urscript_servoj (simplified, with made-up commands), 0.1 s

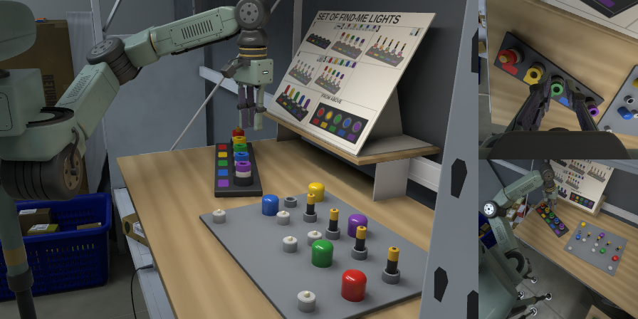R joints -74 114 71 94 64 106 126, 665 171 114, 0 1 -100, 44 -90 0, 26. Torso joints 570. Base. Camera 426 -828 376, 19 92 -33, 98 -20 -1
servoj([-1.2919, 1.9912, 1.2325, 1.6412, 1.1166, 1.8470, 2.1956])
rq_move(201)
set_torso([0.570])
set_base([0.000, 0.000, 0.0000])

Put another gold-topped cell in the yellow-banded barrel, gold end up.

servoj([-1.2130, 2.0220, 1.2378, 1.6785, 1.0712, 1.8160, 2.0714])
set_torso([0.569])
